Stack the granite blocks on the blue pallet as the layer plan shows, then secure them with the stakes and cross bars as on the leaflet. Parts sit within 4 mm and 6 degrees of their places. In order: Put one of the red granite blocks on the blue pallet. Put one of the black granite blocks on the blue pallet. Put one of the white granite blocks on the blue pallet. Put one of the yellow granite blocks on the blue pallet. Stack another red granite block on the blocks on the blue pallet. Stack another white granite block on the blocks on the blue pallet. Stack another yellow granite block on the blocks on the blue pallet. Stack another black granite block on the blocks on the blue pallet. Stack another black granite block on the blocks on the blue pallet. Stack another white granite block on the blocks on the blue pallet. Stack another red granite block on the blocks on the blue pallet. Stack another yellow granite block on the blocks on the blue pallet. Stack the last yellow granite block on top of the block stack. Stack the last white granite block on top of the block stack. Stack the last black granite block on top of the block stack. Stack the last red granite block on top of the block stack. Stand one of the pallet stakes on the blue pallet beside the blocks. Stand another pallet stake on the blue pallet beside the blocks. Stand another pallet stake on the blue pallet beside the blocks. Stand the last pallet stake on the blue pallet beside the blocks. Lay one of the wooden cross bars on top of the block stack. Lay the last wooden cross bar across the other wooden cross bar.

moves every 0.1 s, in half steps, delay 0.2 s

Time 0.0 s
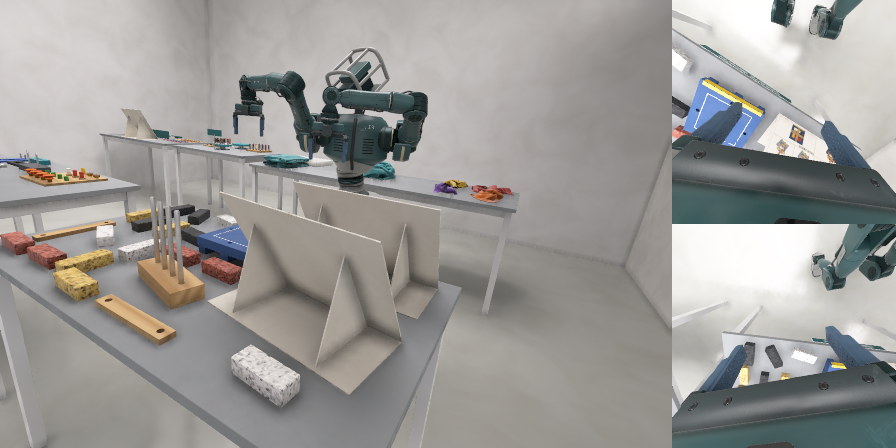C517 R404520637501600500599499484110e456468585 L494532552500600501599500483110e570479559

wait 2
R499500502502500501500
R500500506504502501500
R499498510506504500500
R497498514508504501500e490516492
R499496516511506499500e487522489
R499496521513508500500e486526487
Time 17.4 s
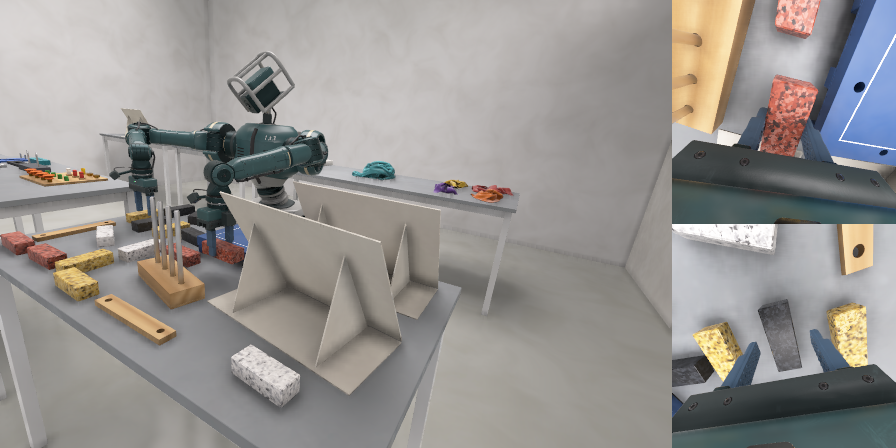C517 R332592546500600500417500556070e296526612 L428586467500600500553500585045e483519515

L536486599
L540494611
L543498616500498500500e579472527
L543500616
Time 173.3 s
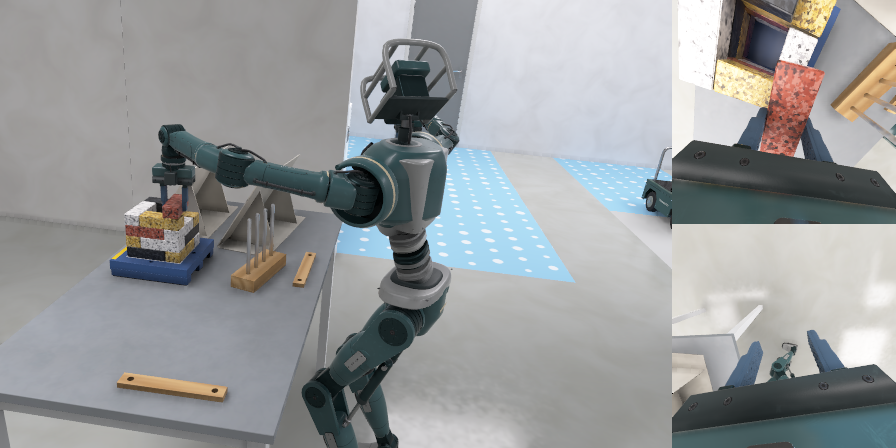C521 R590625801500600500600500503063e615598736 L394640622500600500600500498045e445588566

B502498468
B501499481
B501500492
hold
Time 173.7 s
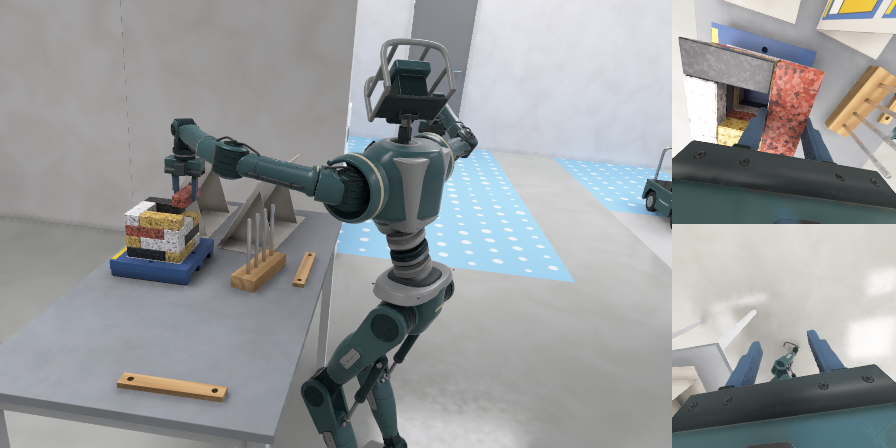C521 R608625799500600500600500493063e627598731 L396640640500600500599500488045e441588579

hold
hold
hold
hold
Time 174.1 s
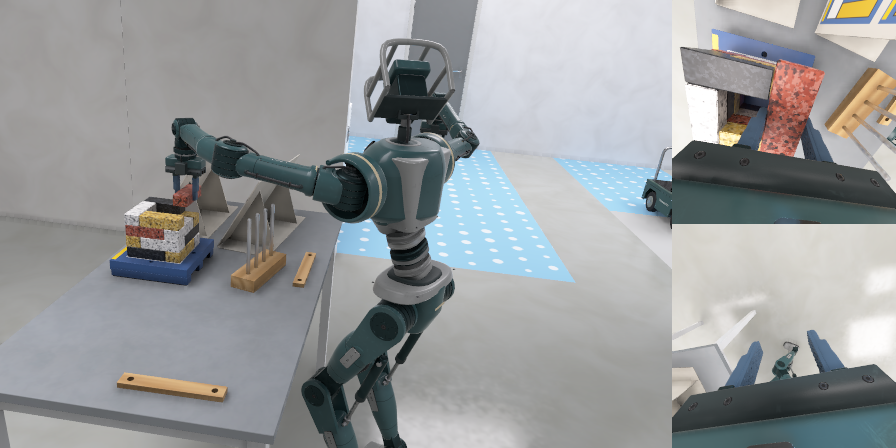C521 R609625798500600500600500493063e627598731 L396640640500600500599500488045e440588579

hold
L500498494
L501500487
L499508486500498500500
L500516489
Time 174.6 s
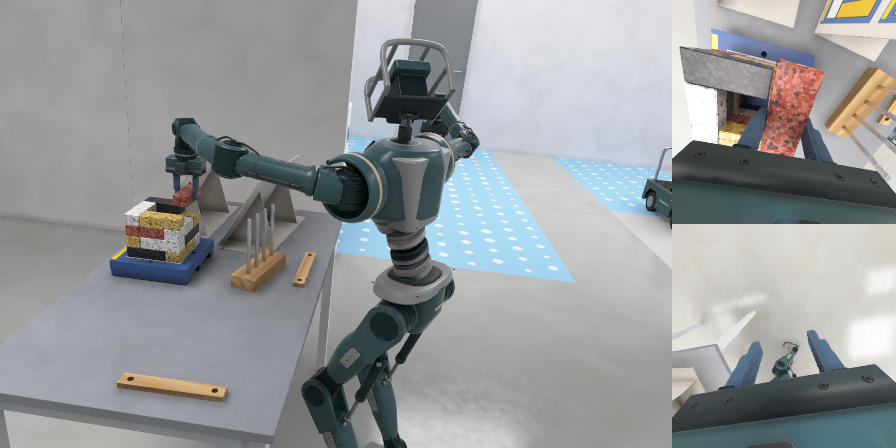C521 R609625798500600500600500492063e627598731 L396641639500600500599500488045e440589578

L501526496
L501530499
L497534497
L496534496
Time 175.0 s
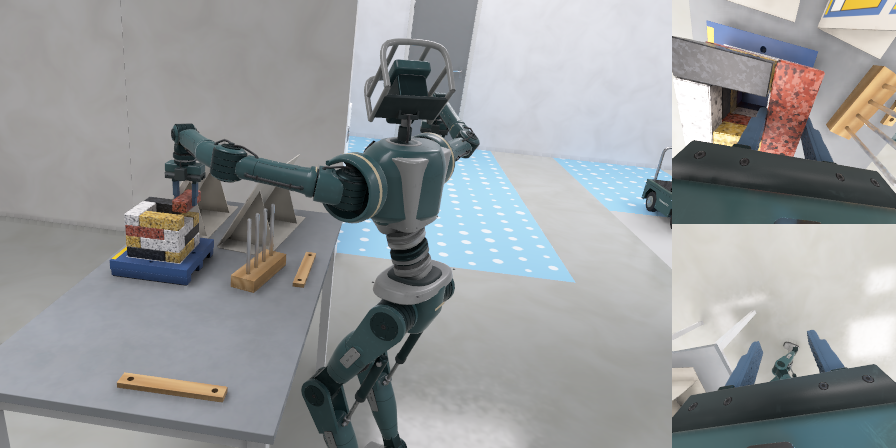C521 R609625798500600500600500492063e627598731 L396646638500600500599500489045e440591576

L494528495501500499500
L494526495500500500518
L497518497500500500500
L500510500
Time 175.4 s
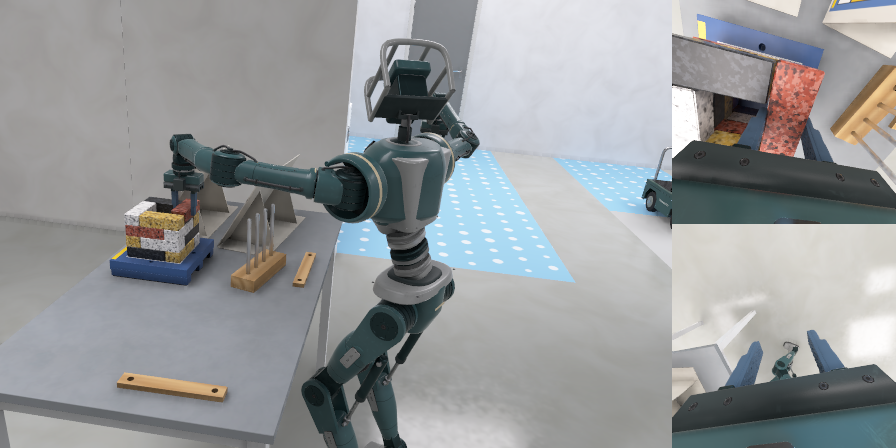C521 R609625798500600500600500492063e627598731 L394653637501600500599499489045e439594576

L500506500
hold
hold
hold
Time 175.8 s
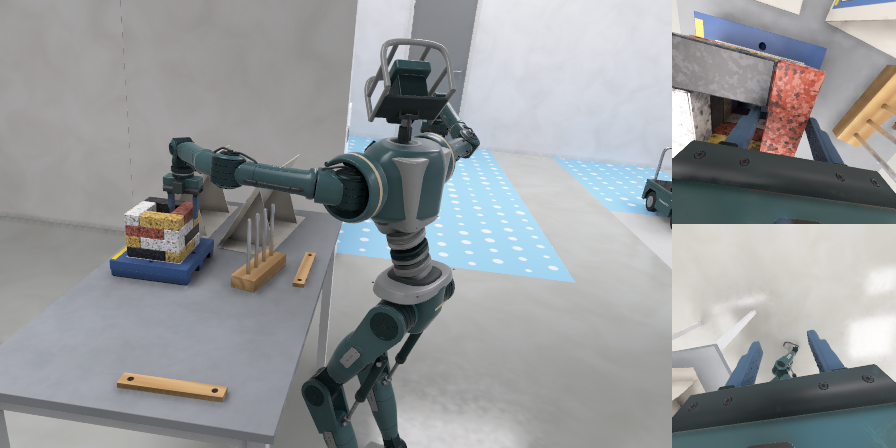C521 R609625798500600500600500492063e627598731 L394654637501600500599499489063e439595576

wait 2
L500486500
L500470500
L503446500500498500500
L508434497500496500473
L524442489500490500500
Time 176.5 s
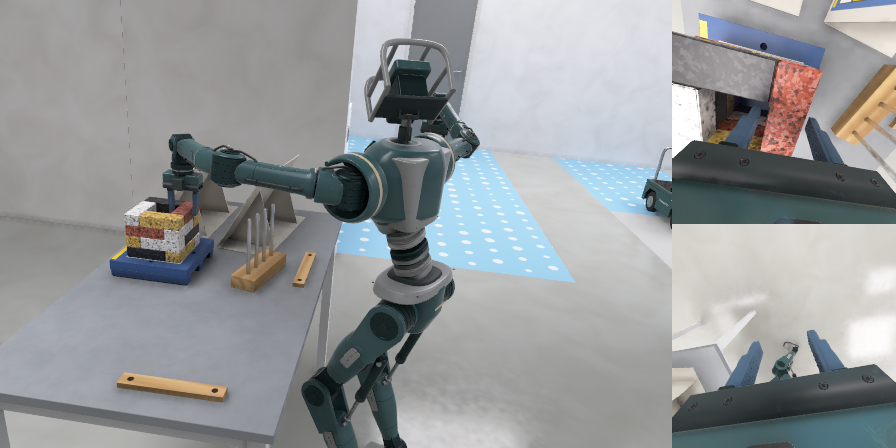C521 R609625798500600500600500492063e627598731 L395647637501600500599499489063e440593576

L542460479500482500500
L565478468500474500500
L583484457500466500500
L593486453500462500500e514490417
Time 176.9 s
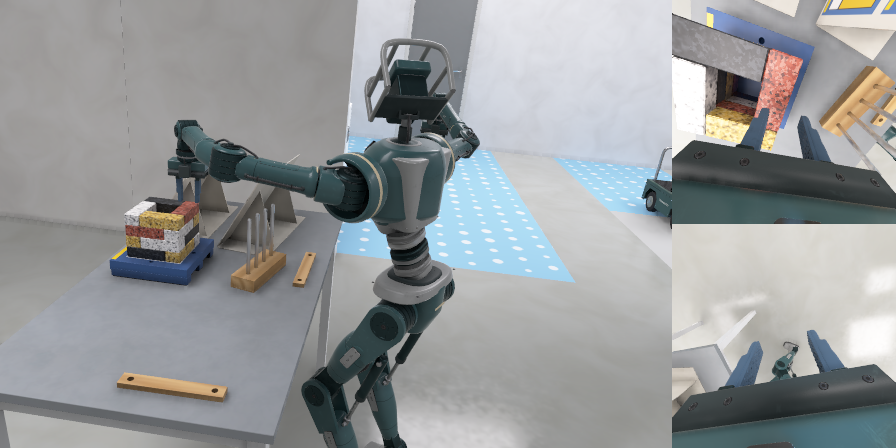C521 R609625798500600500600500492063e627598731 L403639633500600500600500501036e440588567

L597486454500460500500e518488421
L597486454500458500500
L597488454500458500500
L594492454501460499500
